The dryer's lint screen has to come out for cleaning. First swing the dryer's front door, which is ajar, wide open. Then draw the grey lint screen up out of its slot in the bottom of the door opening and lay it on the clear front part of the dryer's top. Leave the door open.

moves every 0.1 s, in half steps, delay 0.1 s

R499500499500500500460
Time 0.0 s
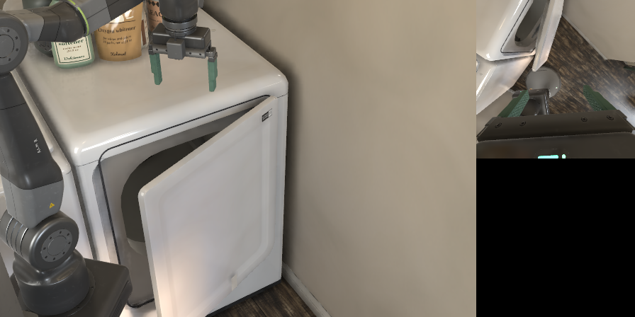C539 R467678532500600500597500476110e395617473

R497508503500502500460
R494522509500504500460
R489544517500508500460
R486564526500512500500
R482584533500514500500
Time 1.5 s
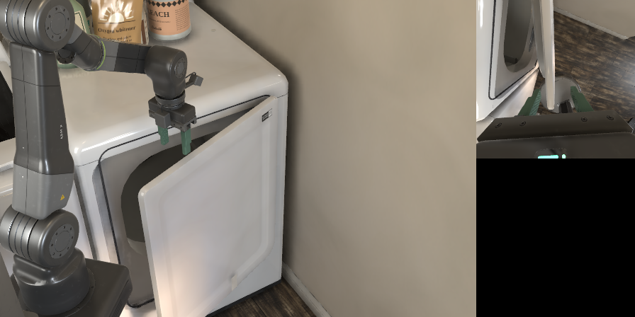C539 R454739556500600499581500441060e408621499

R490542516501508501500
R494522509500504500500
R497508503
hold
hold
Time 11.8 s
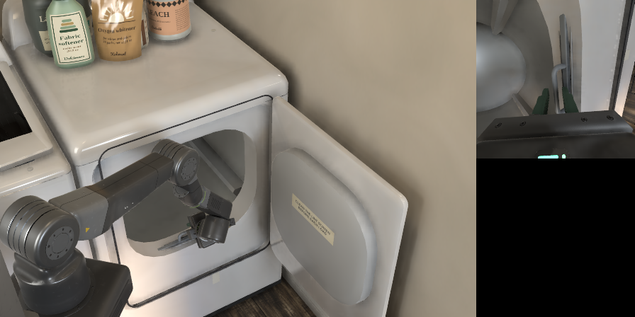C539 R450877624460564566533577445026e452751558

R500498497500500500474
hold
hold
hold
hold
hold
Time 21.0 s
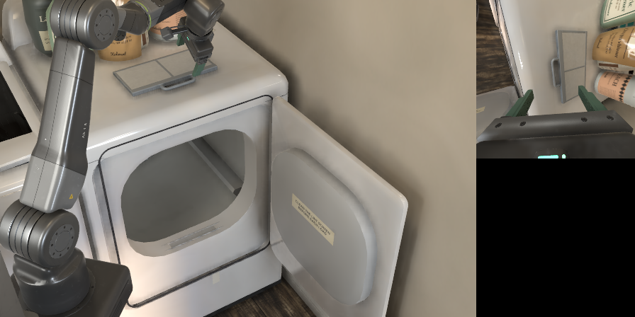C539 R459713623473585546456447573090e421635525

R497498497
hold
R497498497
hold
hold
hold
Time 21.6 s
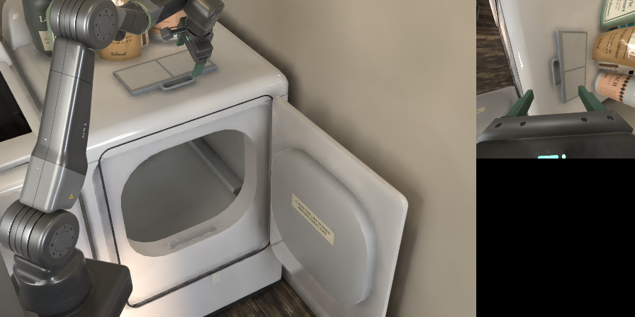C539 R458713623473585546456447573090e421635524

hold
hold
hold
hold
hold
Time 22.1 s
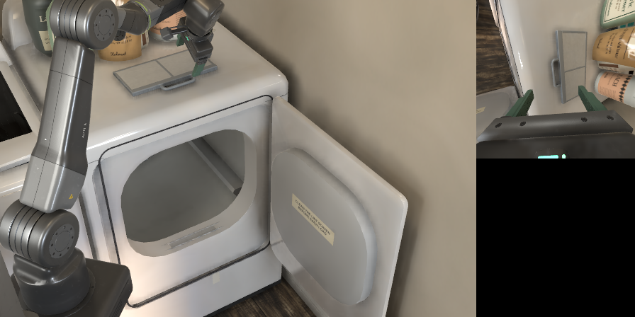C539 R458713623473585546456447573090e421635524

done
